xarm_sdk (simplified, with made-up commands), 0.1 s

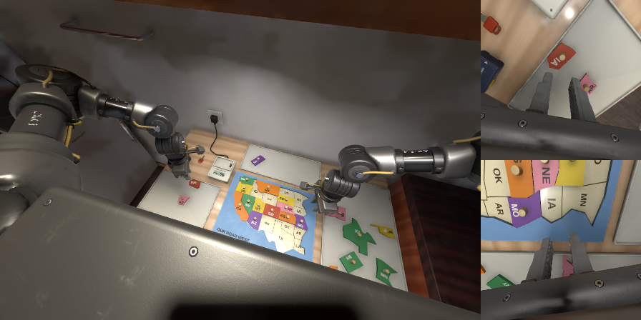R 400 -215 84, 0 0 -100, 98 19 0, 24. L 380 330 114, 0 0 -100, -92 -40 0, 24. Base. Camera 119 19 728, 53 15 -83, 27 -96 0
right.set_servo_cartesian([400.3, -214.6, 84.3, 179.8, 0.3, 101.1])
right.set_gripper_position(186)
left.set_servo_cartesian([380.1, 329.6, 113.8, 179.9, 0.1, -66.4])
left.set_gripper_position(188)
base.move(0.0, 0.0, 0.0)

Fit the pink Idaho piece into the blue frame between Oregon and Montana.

right.set_servo_cartesian([411.5, -278.1, 81.0, 179.8, 0.3, 88.3])
left.set_servo_cartesian([379.9, 329.7, 113.9, 179.9, 0.2, -66.4])
